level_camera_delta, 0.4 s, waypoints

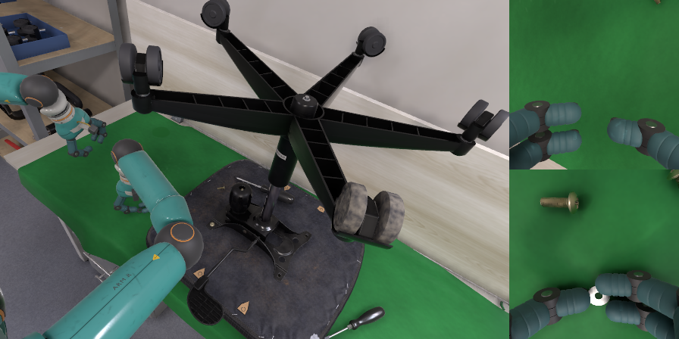R -240 748 536, -1 100 -1, 93 1 37, 7, tips 0 -12 129, 12 9 129, -12 16 130. L -390 623 669, 19 93 31, -35 36 -86, 19, tips 0 19 129, 12 -18 131, -12 -17 130. Camera 747, 11 69 71, 99 -15 0

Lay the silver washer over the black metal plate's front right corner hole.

R499497499500500501496t500502499i500499501m500499500 L500500501500500500501t500500500i500500500m500500500
